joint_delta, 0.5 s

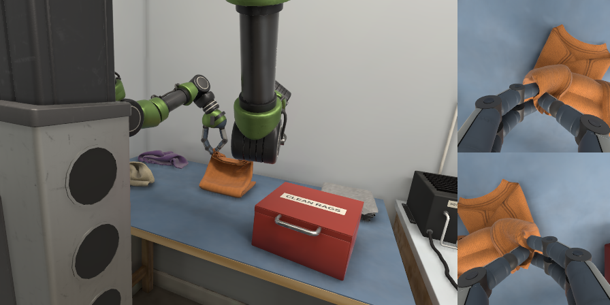R joints -8 20 90 36 -91 121, 596 -83 138, 1 0 -100, -27 -96 0, 0, tips 0 -13 144, 12 0 145, -12 1 145. L joints -9 21 89 36 -91 120, 597 74 138, 0 0 -100, 25 -97 0, 0, tips 0 13 144, 12 -1 145, -12 -1 146. Torso joints 678. Base. Camera -326 -361 397, 90 36 -25, 39 -92 7

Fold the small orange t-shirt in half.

R489445666502414575500t500521489i500484491m500483491 L490444666502414574501t500478488i500517491m500518490 B500500500
